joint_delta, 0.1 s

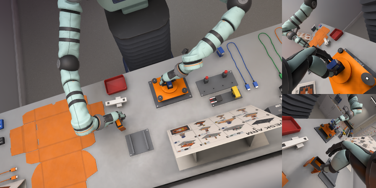R joints 54 34 -18 54 121 -119 -45, 554 -240 124, -1 1 -100, -15 99 1, 36, tips 13 15 104, 20 63 105, 6 64 106. L joints 67 46 -73 96 111 -55 -21, 445 44 111, -2 -2 -100, -1 100 -2, 28, tips 13 -19 104, 20 -60 106, 5 -59 105. Torso joints 281. Base. Camera 854 -46 1124, -36 -5 -93, 26 95 -15

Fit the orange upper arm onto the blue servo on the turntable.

R507496498488493497486501t500501500i500500500 L517522507525515488523501t500501500i500500500m500500500
